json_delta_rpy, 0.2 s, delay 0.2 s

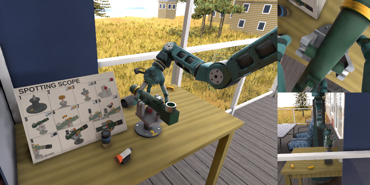R 565 120 171, -3 15 -99, 1 -99 -15, 148, tips 0 -84 152, 73 42 153, -73 42 152. Base. Camera -20 572 589, 74 -49 -46, -54 -84 4

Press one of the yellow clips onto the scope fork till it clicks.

{"arm": {"position": {"x": 19.4, "y": -16.4, "z": 18.8}, "rotation": {"roll": -0.6, "pitch": -4.5, "yaw": 5.5}, "grip": 0.80, "thumb": {"thumb_x": 0.0, "thumb_y": 3.3, "thumb_z": 0.2}, "index": {"index_x": -5.9, "index_y": -3.4, "index_z": -0.7}, "middle": {"middle_x": 6.6, "middle_y": -3.8, "middle_z": 0.3}}}
